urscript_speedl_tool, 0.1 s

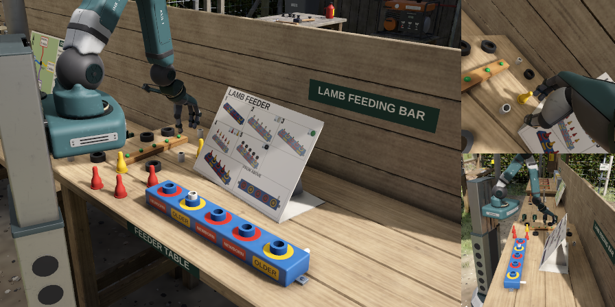R -141 560 1455, 0 100 -1, 60 0 80, 44, tips 15 17 124, 24 77 126, 7 76 125. Base. Camera 698, 0 41 91, 100 -1 0

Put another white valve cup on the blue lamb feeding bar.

speedl(in_tool([0.067, 0.006, 0.172, -0.11, -0.03, -0.24]), a=5)
rq_move(137)
set_thumb([0.000, 0.000, 0.000])
set_index([0.000, 0.000, 0.000])
set_middle([0.000, 0.000, 0.000])
set_base([0.000, 0.000, 0.00])
